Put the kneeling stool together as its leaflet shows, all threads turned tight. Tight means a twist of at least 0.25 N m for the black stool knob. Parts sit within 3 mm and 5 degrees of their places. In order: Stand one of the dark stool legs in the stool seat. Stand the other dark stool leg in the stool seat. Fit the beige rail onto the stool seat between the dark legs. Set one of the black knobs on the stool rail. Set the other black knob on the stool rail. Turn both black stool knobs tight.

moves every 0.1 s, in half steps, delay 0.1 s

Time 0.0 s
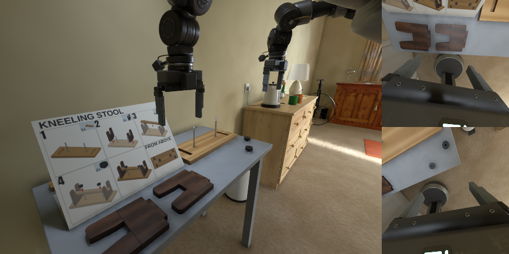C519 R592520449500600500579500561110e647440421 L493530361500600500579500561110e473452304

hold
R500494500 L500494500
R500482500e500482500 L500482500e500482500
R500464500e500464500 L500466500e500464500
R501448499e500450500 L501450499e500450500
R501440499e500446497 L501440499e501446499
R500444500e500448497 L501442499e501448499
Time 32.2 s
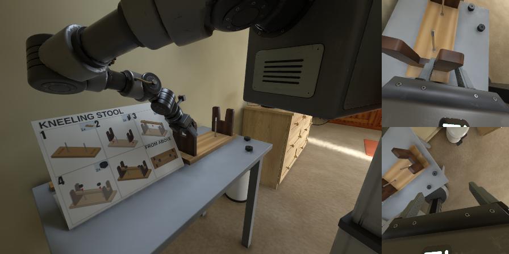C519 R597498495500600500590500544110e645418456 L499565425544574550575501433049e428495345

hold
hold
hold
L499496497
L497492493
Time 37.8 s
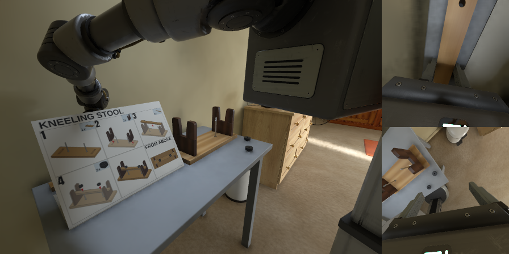C519 R597498495500600500590500544110e645418456 L406594404495600505575507435040e430487355

L500494500
L500484500
L500470500
L500460500e491468492
L500464500
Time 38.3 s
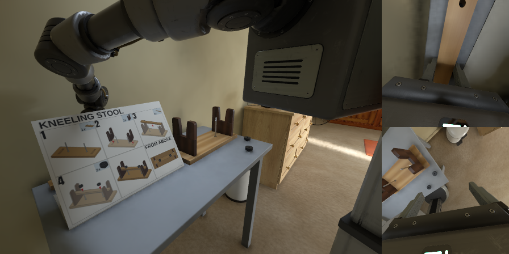C519 R597498495500600500590500544110e645418456 L406591403495600504575507435040e429485354

L500472500
hold
hold
L500498500
hold
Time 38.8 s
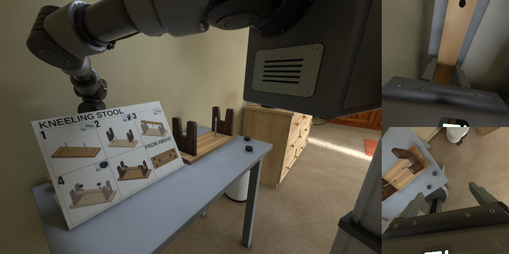C519 R597498495500600500590500544110e645418456 L406586404495600505575507435040e428481353

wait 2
L505490503
L510480506498500499500
L521460515498502496500
L533442523496502495500
L543426529494502494500
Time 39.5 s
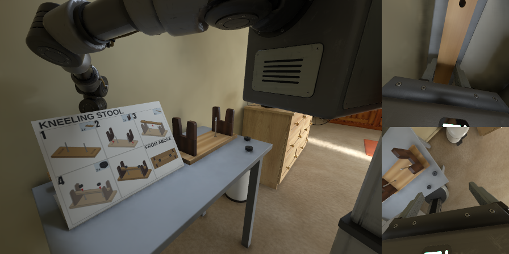C519 R597498495500600500590500544110e645418456 L407582405496600504575506434040e428479353

L546416533494502494500
L547410538496502495500
L545408542498502496500
L542408542e512446526
L540408541e517442529
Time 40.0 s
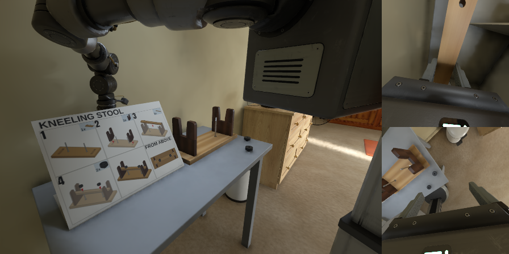C519 R597498495500600500590500544110e645418456 L418563413499600500574501433039e429468358

L545406542503500499500e518434525
L547402538506498501500e515428514
L554398538511498502500e510430499
L563398534515498502500e510428492
L575402535517498503500e511436493
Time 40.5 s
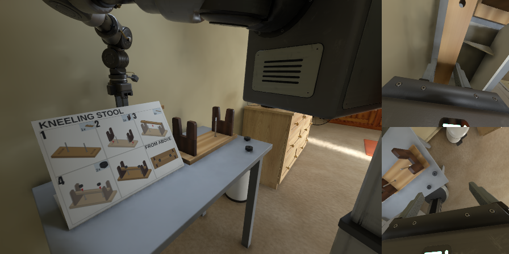C519 R597498495500600500590500544110e645418456 L429539423499600504575503434039e432452362

L587410538517498503500e516442501
L599426542515498502500e527444514
L605440546515498502500e536444529
L614458547512498503500e542458542
L619472548508498503500e549474558
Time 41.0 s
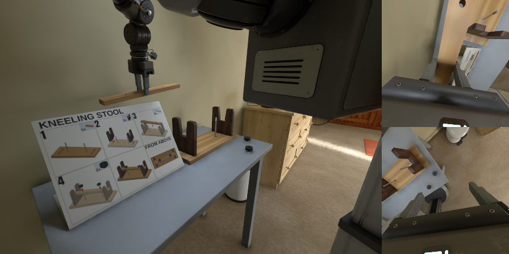C519 R597498495500600500590500544110e645418456 L450519433495598517576515437039e438437364

L623490548506500501500e556488570
L622502550504500500500e563496577
L619520548500500500500e570506581
L617530547e578514583
L614544544496502500500e582528584
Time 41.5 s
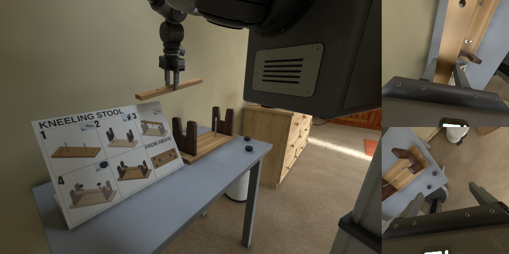C519 R597498495500600500590500544110e645418456 L480517445493597521577519438039e452434381

L609554544494502499500e589534581
L600566540489502498500
L592574538485502498500
L576582533483502497500
L562586529483502497500
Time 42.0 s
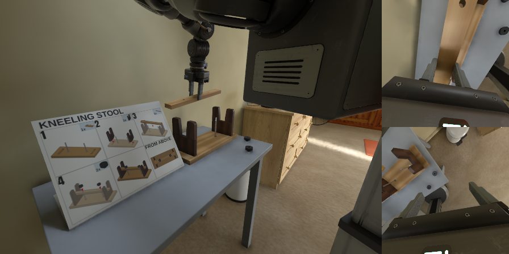C519 R597498495500600500590500544110e645418456 L505532455494599514576513436039e474443400

L541584521486502496500
L527576514489502498500
L510566506
L503552502
L500536500
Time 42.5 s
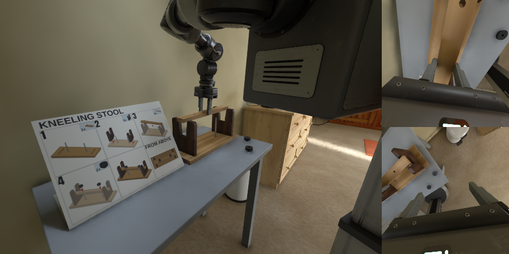C519 R597498495500600500590500544110e645418456 L516552460496600502575504434039e490459410

L500522500
L501512498
L501506498
hold
L498498499
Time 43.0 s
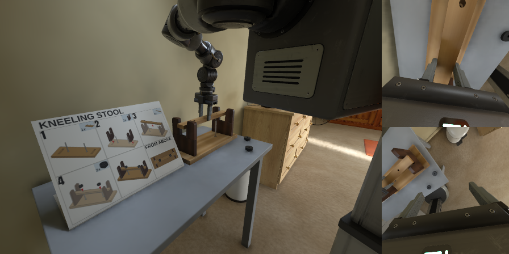C519 R597498495500600500590500544110e645418456 L516558460496600503575504434039e490464410

hold
hold
hold
L500500500498500499500
L499502502
L498506503
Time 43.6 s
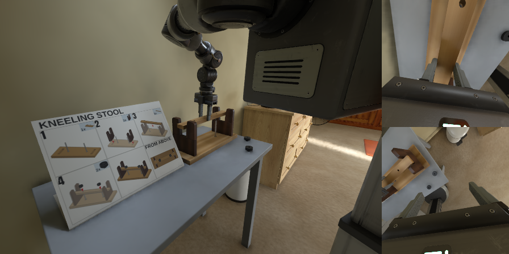C519 R597498495500600500590500544110e645418456 L516558460497600502575504434039e490464410

L499508502
L500512500
L501512498500502500500
L498512499
L500512500
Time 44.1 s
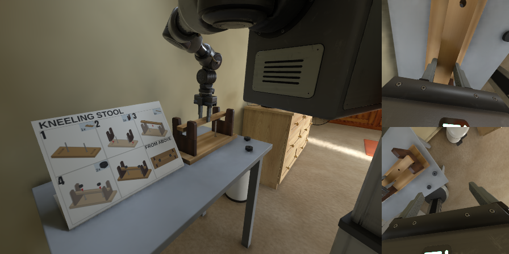C519 R597498495500600500590500544110e645418456 L515560461497600502575503434039e491466410

L500512500
L500512500
L500510500
L500510500
L500512500
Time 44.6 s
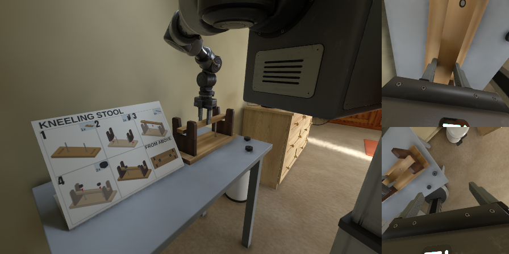C519 R597498495500600500590500544110e645418456 L515563461497600501575503434039e491468411

L500512500
L500512500
L500510500
L498510499
L498510499
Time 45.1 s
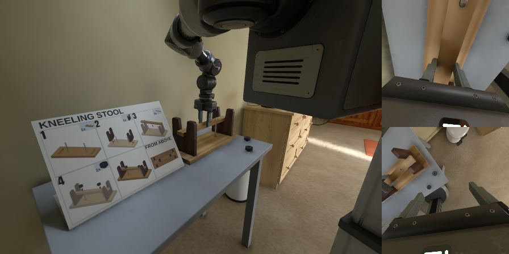C519 R597498495500600500590500544110e645418456 L515567461497600501575503434039e492470411

L500510500
L500506500
hold
hold
L500500500
hold
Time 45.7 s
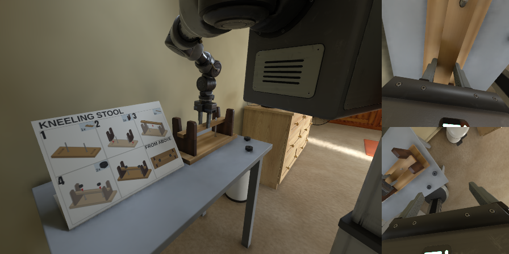C519 R597498495500600500590500544110e645418456 L515568461497600502575503434039e492471411

hold
hold
L500498500
hold
hold
hold
L500500500500500500518
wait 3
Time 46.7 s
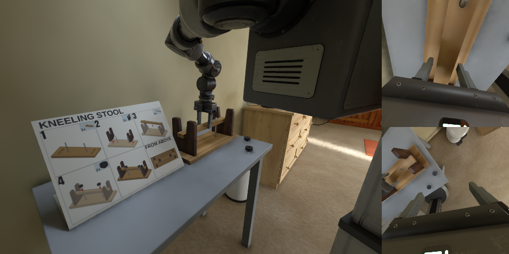C519 R597498495500600500590500544110e645418456 L515568461497600502575503434057e492471411

R500502500500500500460
R497510498500498500460 L498494499
R494524494500496500460 L501486498
R489548491500492500460 L503470499
R485572486499488502500 L509460496501500498500
R478596482499484502500 L529458492503502492500
